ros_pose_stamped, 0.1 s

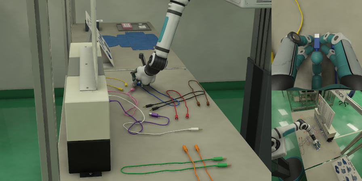R 611 50 16, 27 -71 -65, -74 29 -61, 27, tips 0 -25 147, 23 -8 147, 12 14 148, 13 -17 93, -15 -6 147. Base. Camera 871 2024 716, -12 -93 -35, -99 12 0
pose: {position: {x: 0.6105, y: 0.0503, z: 0.0161}, orientation: {x: 0.430, y: -0.801, z: 0.413, w: 0.056}}
gripper: {position: 0.0270}
thumb: {thumb_x: 0.0000, thumb_y: -0.0247, thumb_z: 0.1469}
index: {index_x: 0.0229, index_y: -0.0077, index_z: 0.1467}
middle: {middle_x: 0.0124, middle_y: 0.0136, middle_z: 0.1475}
ring: {ring_x: 0.0127, ring_y: -0.0171, ring_z: 0.0935}
little: {little_x: -0.0151, little_y: -0.0059, little_z: 0.1471}
base: {forward: 0.0000, left: 0.0000, turn_left: 0.000}

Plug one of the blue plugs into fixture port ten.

pose: {position: {x: 0.6100, y: 0.0484, z: 0.0113}, orientation: {x: 0.431, y: -0.801, z: 0.411, w: 0.057}}
gripper: {position: 0.0187}
thumb: {thumb_x: 0.0000, thumb_y: -0.0246, thumb_z: 0.1468}
index: {index_x: 0.0228, index_y: -0.0077, index_z: 0.1467}
middle: {middle_x: 0.0019, middle_y: 0.0072, middle_z: 0.1409}
ring: {ring_x: 0.0125, ring_y: -0.0173, ring_z: 0.0937}
little: {little_x: -0.0052, little_y: 0.0003, little_z: 0.1397}
